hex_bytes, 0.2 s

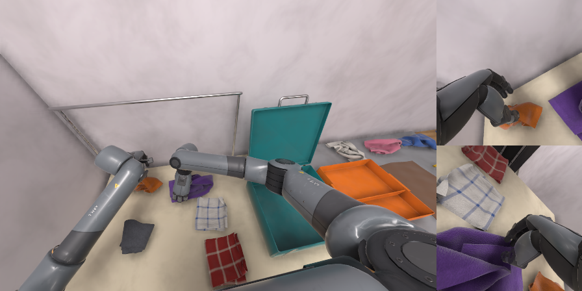R -157 642 329, -17 96 23, -15 20 -97, 22, tips 17 28 124, 25 66 125, 6 66 125, -14 66 121. L -324 526 377, 0 100 0, 32 0 -95, 40, tips 17 -19 123, 26 -75 125, 6 -75 125, -15 -75 121. Base. Head -10 45. Camera 683, 0 71 71, 100 0 0

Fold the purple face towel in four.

8027EA81A7A3802816AB17FF7D17FA8098347FD8008377FF7F7835800800800800800800800951800800800800800800800800800800800800800800800800800
